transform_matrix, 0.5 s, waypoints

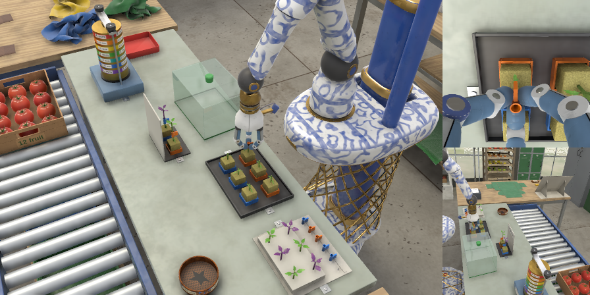R 361 -7 81, -2 1 -100, 50 86 0, 4, tips 0 -11 146, 9 4 146, -8 4 145. Base. Camera 909 907 1105, -32 -64 -70, -90 44 0
matrix: -0.865 0.502 -0.015 0.361 0.502 0.865 0.008 -0.007 0.017 0.000 -1.000 0.081; gripper: 0.004; thumb: 0.000 -0.011 0.146; index: 0.009 0.004 0.146; middle: -0.008 0.004 0.145
base: 0.000 0.000 0.000

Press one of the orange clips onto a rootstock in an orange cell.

matrix: -0.862 0.506 -0.017 0.359 0.506 0.862 0.007 -0.006 0.018 -0.003 -1.000 0.085; thumb: 0.000 -0.012 0.146; index: 0.009 0.005 0.146; middle: -0.009 0.005 0.145
base: 0.000 0.001 0.000
